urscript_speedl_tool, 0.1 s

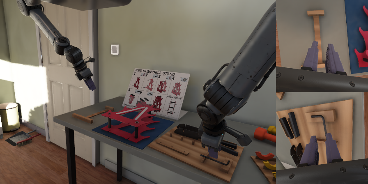R 282 335 551, 31 87 39, -54 50 -68, 20. L -260 225 1003, 35 88 32, 67 0 -74, 20. Base. Camera 400, 1 24 97, 100 -4 0

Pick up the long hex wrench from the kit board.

speedl(in_tool([-0.001, 0.021, 0.059, 0.00, 0.00, 0.00]), a=5) # right
rq_move(217) # right
speedl(in_tool([0.000, 0.000, 0.000, 0.00, 0.00, 0.00]), a=5) # left
rq_move(200) # left
set_base([0.000, 0.000, 0.00])
